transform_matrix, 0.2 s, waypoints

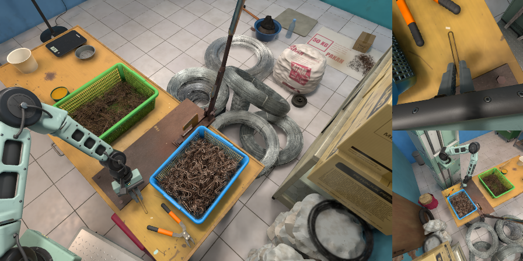R 548 -177 31, -25 -42 -87, -85 53 -2, 8. Camera 432 -508 996, 46 23 -86, 43 -90 -1
matrix: -0.471 -0.846 -0.248 0.548 -0.733 0.532 -0.424 -0.177 0.491 -0.018 -0.871 0.031; gripper: 0.008

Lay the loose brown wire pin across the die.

matrix: -0.463 -0.867 -0.186 0.580 -0.741 0.494 -0.455 -0.139 0.487 -0.073 -0.871 0.048; gripper: 0.006
